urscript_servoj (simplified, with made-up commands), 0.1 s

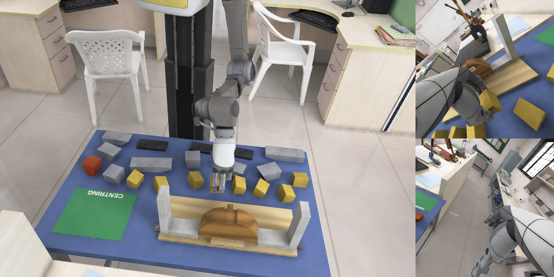R joints 44 106 -33 122 -93 60 -140, 488 -377 495, 0 0 -100, 100 0 0, 104, tips 9 -10 133, 25 112 135, 7 113 135, -11 113 131. L joints 0 15 -1 101 -3 -68 30, 541 415 71, 0 0 -100, -91 -41 0, 42, tips 14 -22 134, 25 -80 136, 7 -80 135, -11 -45 61. Torso joints 906. Base. Camera 1141 606 799, -70 -27 -66, -39 92 4
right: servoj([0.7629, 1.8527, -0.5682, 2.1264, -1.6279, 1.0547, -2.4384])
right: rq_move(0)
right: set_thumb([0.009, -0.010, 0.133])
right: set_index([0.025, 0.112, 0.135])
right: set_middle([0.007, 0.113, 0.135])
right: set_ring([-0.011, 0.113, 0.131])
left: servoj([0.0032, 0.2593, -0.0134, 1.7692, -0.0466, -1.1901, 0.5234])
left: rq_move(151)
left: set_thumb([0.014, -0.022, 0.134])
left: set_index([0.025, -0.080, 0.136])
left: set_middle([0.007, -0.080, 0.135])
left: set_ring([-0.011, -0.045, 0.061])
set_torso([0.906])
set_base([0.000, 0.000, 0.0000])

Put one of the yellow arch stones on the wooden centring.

right: servoj([0.7631, 1.8504, -0.5684, 2.1250, -1.6291, 1.0560, -2.4388])
left: servoj([0.0549, 0.2842, -0.0043, 1.8421, -0.0117, -1.3066, 0.5051])
left: rq_move(187)
left: set_thumb([0.015, -0.044, 0.129])
left: set_index([0.024, -0.068, 0.133])
left: set_middle([0.006, -0.069, 0.132])
set_base([0.000, 0.000, 0.0002])
